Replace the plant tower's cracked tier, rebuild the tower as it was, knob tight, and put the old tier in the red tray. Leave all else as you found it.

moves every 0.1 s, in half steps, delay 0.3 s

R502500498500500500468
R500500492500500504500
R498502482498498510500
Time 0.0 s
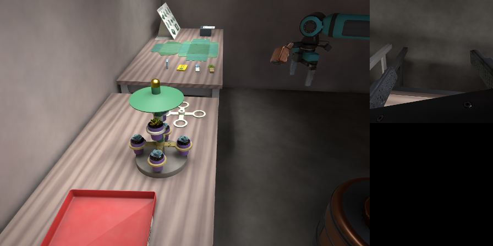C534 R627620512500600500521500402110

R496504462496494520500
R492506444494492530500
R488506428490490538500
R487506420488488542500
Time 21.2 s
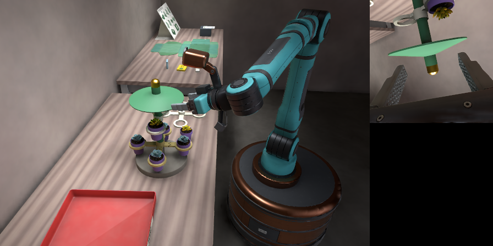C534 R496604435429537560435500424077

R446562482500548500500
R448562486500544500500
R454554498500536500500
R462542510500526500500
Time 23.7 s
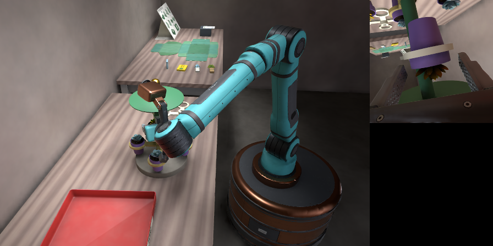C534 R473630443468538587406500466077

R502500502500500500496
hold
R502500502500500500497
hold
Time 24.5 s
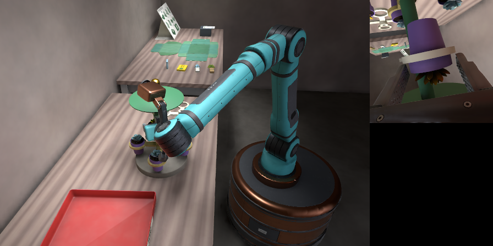C534 R472631444468537587406500466070

R500500502500500500497
hold
R500500502498500500497
hold
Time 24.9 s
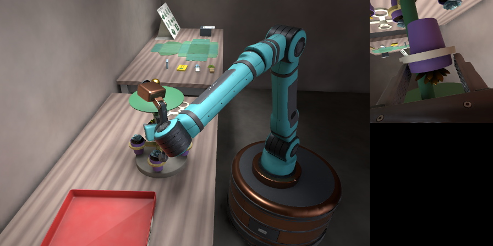C534 R473631444468537587406500466064

R502500502500500500497
hold
hold
hold
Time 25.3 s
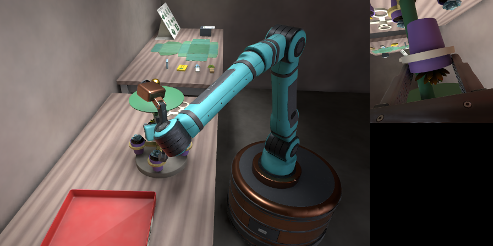C534 R472631444468538587406500466058

hold
R502494502504500502500
R502486500508500504500
R502474496516500506500
R504464494520500508500
R506456490524500508500
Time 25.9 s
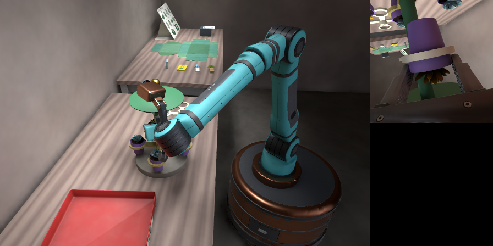C534 R472630444468537587406500466057

R508452488524500510500
R508454488522500508500
R506460488518500508500
R504472492512500504500
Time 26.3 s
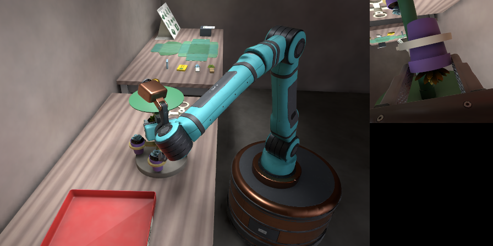C534 R473625443467526591406500465057

R504484494
hold
hold
hold
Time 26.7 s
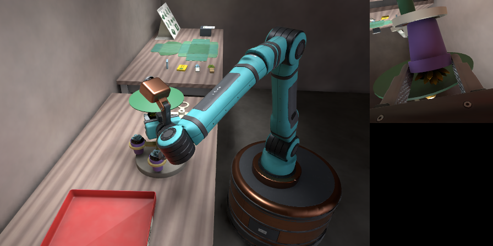C534 R474618440466514593406500466057

R502502500488500496500
R504504496476500492500
R508506490464500488500
R510508482462500486500
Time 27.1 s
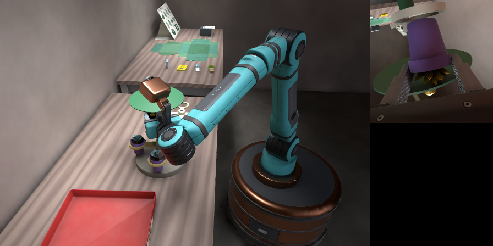C534 R474617440466513593406500466057

R514506470470500490500
R518502458
R522502448
R524502442
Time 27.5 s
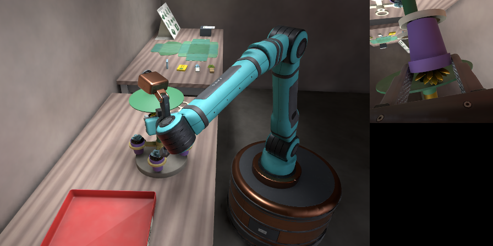C534 R475618437468534588406500466057

R524512450
R522528462
R524562478
R528594488
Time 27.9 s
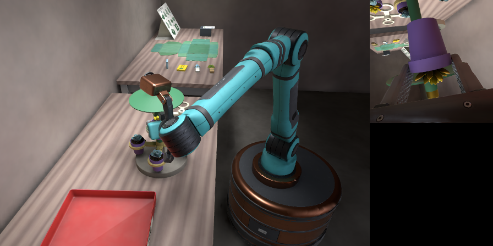C534 R478618428468538587406500466057

R530620494
R530630496
R530636494
R530636492
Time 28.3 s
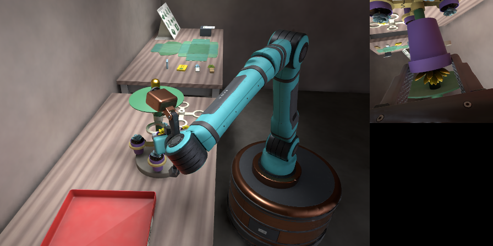C534 R482630424468538587406500466057

R528630492
R526620496
R520598498
R514574500
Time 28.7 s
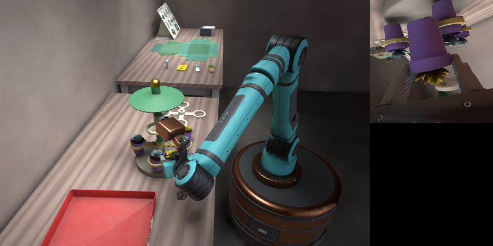C534 R487653422468537587406500465057

R508546500
R504528500
R502512502
hold
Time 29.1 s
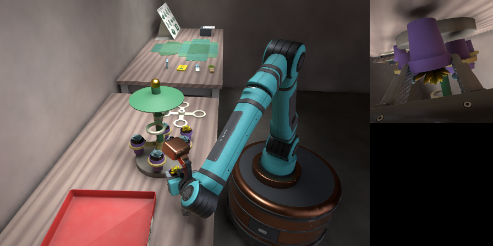C534 R490670421468537587406500465057

hold
hold
R502500502502500500514
hold
hold
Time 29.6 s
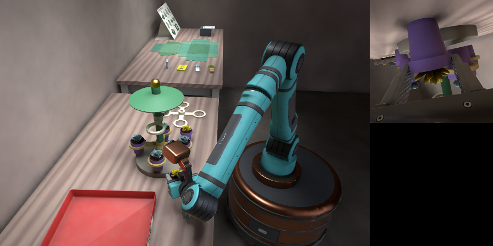C534 R491672421468538587406500466057

hold
R504498494
R508492478
R516482456
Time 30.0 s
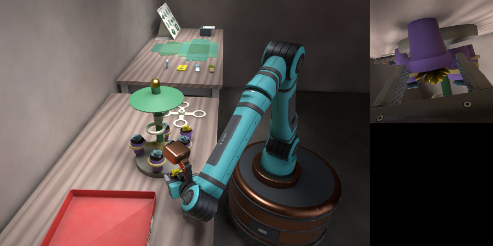C534 R491672421468537587406500466071

R524472436
R522462432498502500506
R512458446498504500500
R484452480500506500500
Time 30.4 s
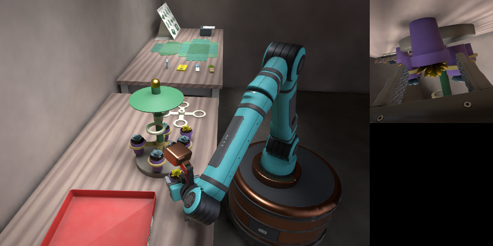C534 R492670417468537587406500466071

R454450516
R430454546500504500500
R418462567500506502500
R424474568500508502500
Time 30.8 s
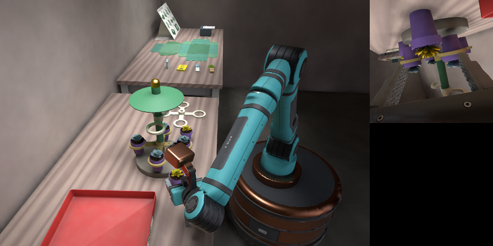C534 R493663408470537588405500468077

R440484560
R464492540500504500500
R484496522
hold
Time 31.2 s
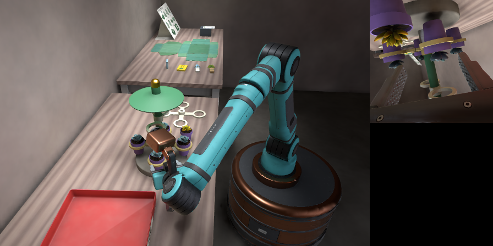C534 R479657419474537589404500472077

hold
hold
R498506516502500500500
R492514532
R486524556
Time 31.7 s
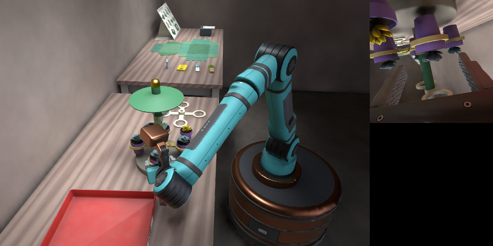C534 R476656422475537589404500473077

R482528568
R484526564
R488520548
R494512526
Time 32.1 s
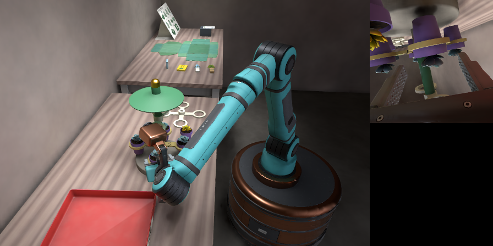C534 R474659428475537590404501473077

hold
hold
R502500502500500502497
R502500502500500502496
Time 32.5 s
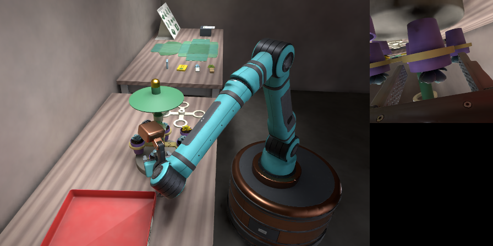C534 R472662436475537590404501473077

hold
R502500502500500500497
hold
R500500502500500500497
hold
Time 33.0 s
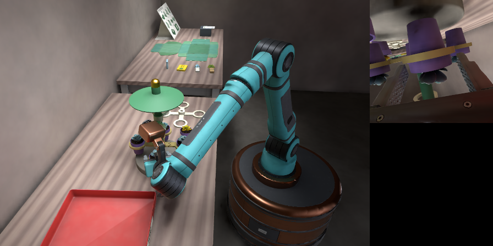C534 R472662436474536590404500473073

R500500502500500500497
hold
R502500502500500500497
hold
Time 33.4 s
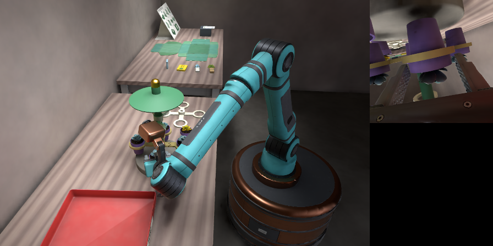C534 R472662436475536590404500473067

R502500502500500500497
hold
R502500502500500500497
hold
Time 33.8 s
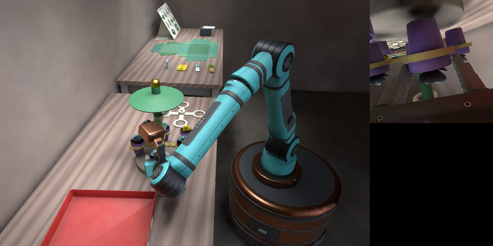C534 R472662436475536590404500473061

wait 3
R500494502502500500500
R500486500506500500500
R502474498512500500500
R502464496516500502500
R502456492520500502500
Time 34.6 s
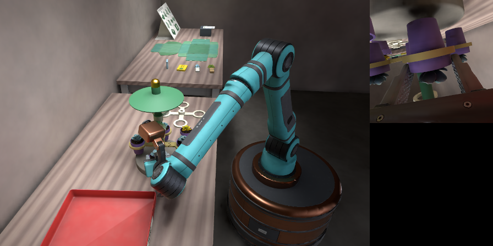C534 R472661436475536590404500473057

R502450488522500502500
R502448486522500500500
R502448484518500500500
R502458480512500500500
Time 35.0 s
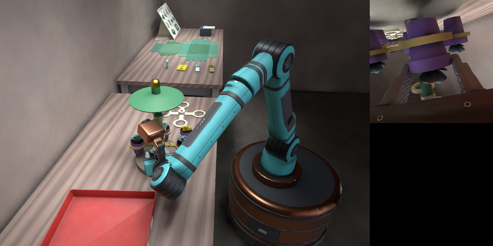C534 R472656435474528593404502473057

R502470472
R504482462
R504492454498498500500
R506504434494498500500
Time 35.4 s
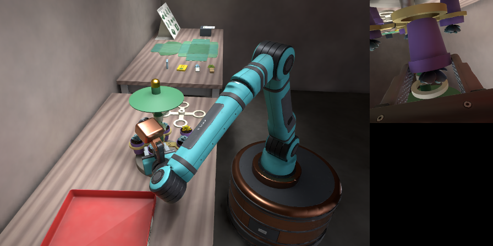C534 R472647432474518595404505473057

R511516414492498498500
R523532398488498498500
R537546400484498498500
R557562416482500498500
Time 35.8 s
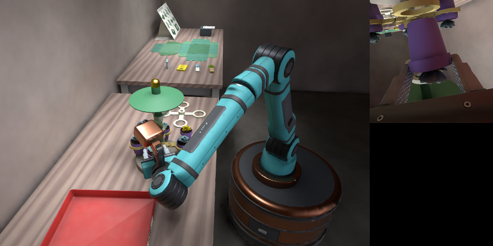C534 R473645424474518595404505472057

R568572434480500500500
R574582448480502500500
R568582460480502502500
R550574472486504500500
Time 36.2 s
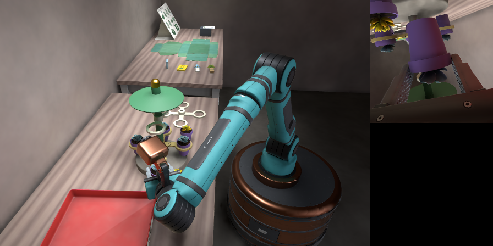C534 R478652406473526593404504471057

R528562486492502500500
R512544496
R504528500
hold
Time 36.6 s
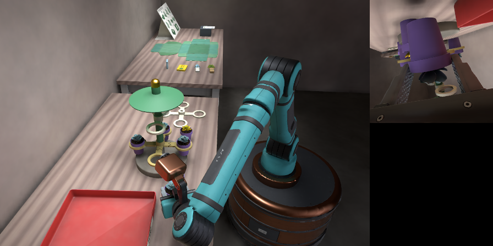C534 R489666398474536590404500472057

hold
hold
R500502504498500500514
hold
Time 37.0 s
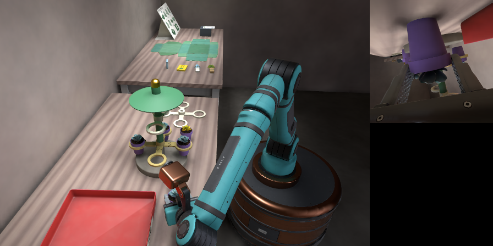C534 R491672397474537589404500472057

hold
hold
R502498498
R506494486
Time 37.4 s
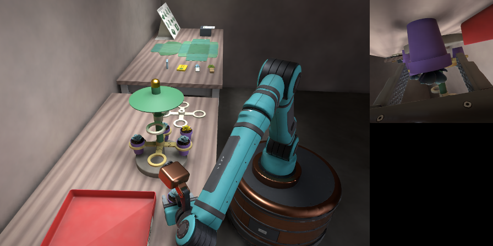C534 R491672397474537589404500472071

R510486470
R516478448
R522470436
R522466442500498500500
R520464466500492500506
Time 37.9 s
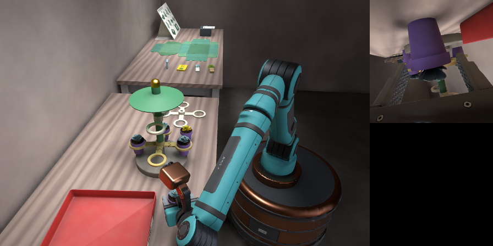C534 R491671395474538589404500472071

R516458506500484500500
R516452544500474500500
R515448578500466500500
R515452600500460500500
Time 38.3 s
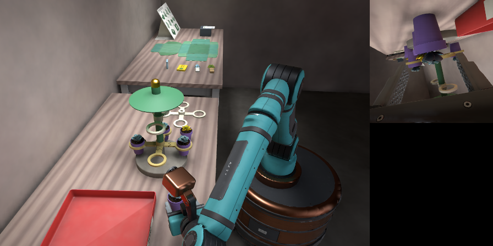C534 R494666385473537589404500471077

R519464612500456502500
R525474616500456502500
R529488618498456500500
R533498616498456500500
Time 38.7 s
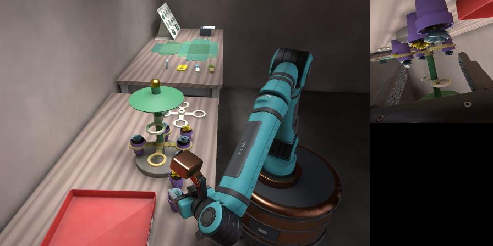C534 R497658396457537583411500454077

R533504616500454498500
R535506616500454500500
R535504616500456500500
R533504616498456500500
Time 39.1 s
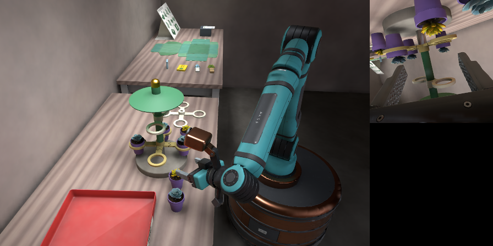C534 R501655416437537568426500432077

R529502610498458500500
R525500602498462500500
R513502580500470500500
R504504558500478500500
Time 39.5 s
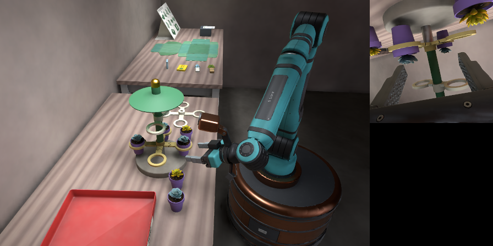C534 R507655435421537549448500415077

R498506532
hold
hold
hold
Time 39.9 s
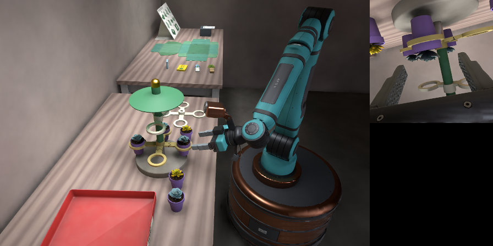C534 R510655451413537532466500406077

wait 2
R488506506
R470514512
R448524520
R434530524
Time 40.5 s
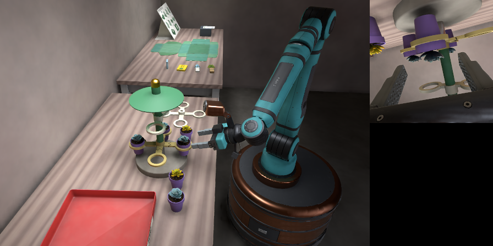C534 R510656452412537530467500405077

R440528522
R456520516500500500500
R478510510
R492504506
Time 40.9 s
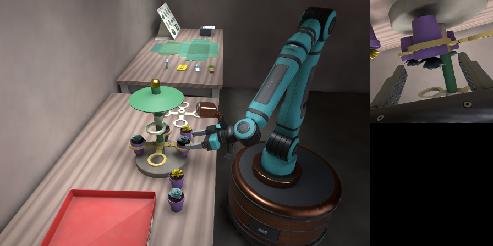C534 R502659455412537530467500405077

hold
R502500500500500500497
R502500500500500500496
hold
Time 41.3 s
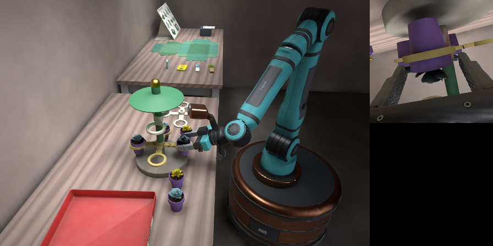C534 R496662457412537530467500406077

R502502500500500500497
hold
R502502502500500500497
hold
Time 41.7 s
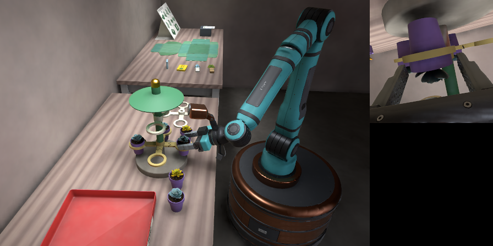C534 R496662457412537530467500406073

R500500502500500500497
hold
R500500500500500500497
hold
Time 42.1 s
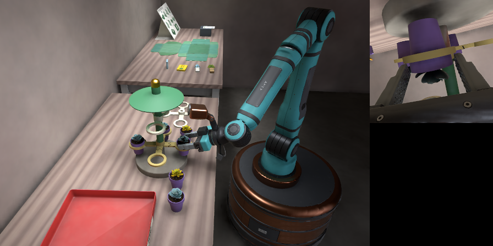C534 R496662457412537530467500406067

R502500500500500500497
hold
R502500502500500500497
R502502502
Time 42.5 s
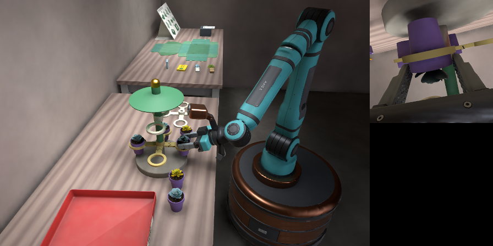C534 R496662457412538530467500406061

hold
hold
hold
R502494502500500504500
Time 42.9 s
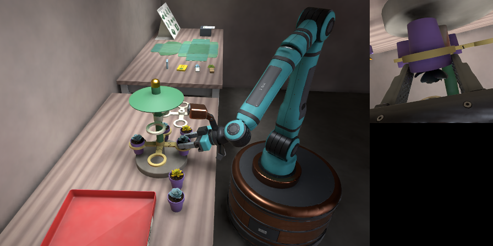C534 R496662457412538530467500406057

R502486502500500506500
R504474500502500512500
R508464500502500516500
R512454500504500520500
R514448500504500522500
R516448498504500522500
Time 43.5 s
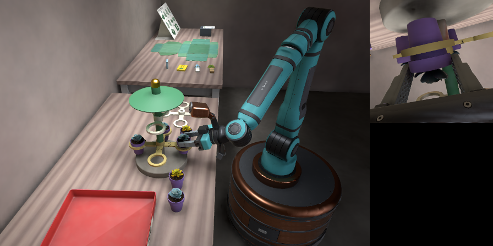C534 R496659457411534531467499406057

R520450498502500520500
R526460498
R532470496
R534482490500502498500
